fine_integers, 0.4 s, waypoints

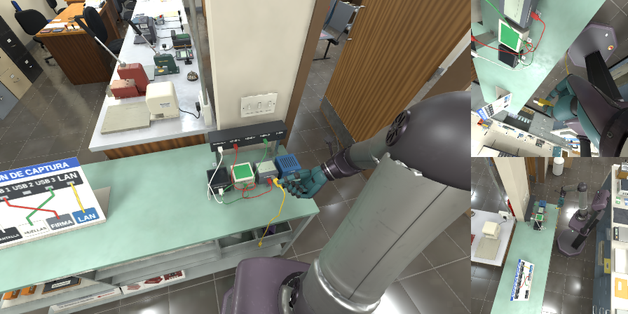R 364 73 1153, -26 96 -8, 0 -8 -100, 0, tips 15 36 124, 16 57 125, 6 45 63, -10 43 56, -22 42 51. Base. Camera 18 166 1685, 63 10 -77, 16 -99 0
36437,7271,115330,-16443,-2046,2202,0,1514,3606,12433,1591,5719,12528,644,4487,6277,-1009,4285,5571,-2184,4203,5090,0,0,0

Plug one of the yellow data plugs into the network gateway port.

32208,14797,124553,-16253,-3010,3100,0,2112,7083,10719,2342,2333,10636,635,4541,6227,-1037,4346,5468,-2139,4205,5113,-11,0,0
